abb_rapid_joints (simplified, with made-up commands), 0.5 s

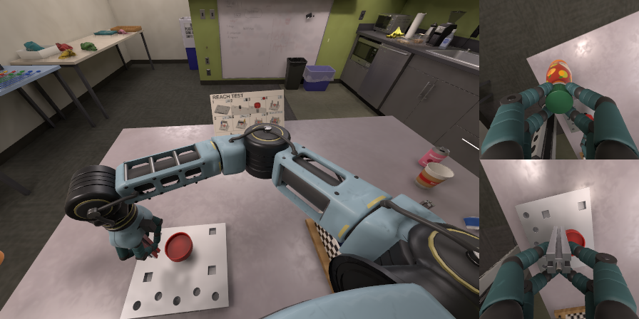R joints 85 -2 -88 89 -95 92 -57, 371 105 967, 0 -1 -100, 84 -54 0, 17, tips 19 -17 130, 19 17 131, -19 6 127, -19 -6 127. L joints 113 65 -93 71 -87 110 -36, 491 472 1146, 0 0 -100, 74 -67 0, 16, tips 19 16 130, 19 -16 130, -19 -13 130, -19 12 130. Torso joints 717. Base. Camera 129 -32 1420, 64 -31 -71, -43 -90 0
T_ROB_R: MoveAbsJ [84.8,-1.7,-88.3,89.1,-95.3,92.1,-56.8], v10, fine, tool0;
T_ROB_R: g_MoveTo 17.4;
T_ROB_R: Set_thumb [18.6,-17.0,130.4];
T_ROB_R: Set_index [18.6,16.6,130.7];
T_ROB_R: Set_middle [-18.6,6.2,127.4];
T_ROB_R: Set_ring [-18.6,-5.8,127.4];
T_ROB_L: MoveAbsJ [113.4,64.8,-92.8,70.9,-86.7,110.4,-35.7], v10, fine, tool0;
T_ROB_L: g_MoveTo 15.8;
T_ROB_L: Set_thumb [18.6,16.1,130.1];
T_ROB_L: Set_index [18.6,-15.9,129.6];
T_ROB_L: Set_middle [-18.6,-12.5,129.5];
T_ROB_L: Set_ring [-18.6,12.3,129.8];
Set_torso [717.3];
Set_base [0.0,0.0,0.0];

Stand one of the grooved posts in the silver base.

T_ROB_R: MoveAbsJ [78.5,-12.5,-96.1,77.2,-100.6,83.8,-68.7], v200, fine, tool0;
T_ROB_R: g_MoveTo 3.0;
T_ROB_R: Set_thumb [18.6,-5.3,126.4];
T_ROB_R: Set_index [18.6,-2.3,122.8];
T_ROB_R: Set_middle [-18.6,-0.9,124.2];
T_ROB_R: Set_ring [-18.6,1.3,124.2];
T_ROB_L: MoveAbsJ [113.6,64.7,-92.7,71.0,-86.6,110.7,-35.5], v10, fine, tool0;
T_ROB_L: g_MoveTo 0.4;
T_ROB_L: Set_thumb [17.4,-8.8,117.2];
T_ROB_L: Set_index [23.6,20.1,105.6];
T_ROB_L: Set_middle [-12.6,15.5,112.5];
T_ROB_L: Set_ring [-12.6,-16.7,112.8];
Set_base [0.1,0.1,0.0];
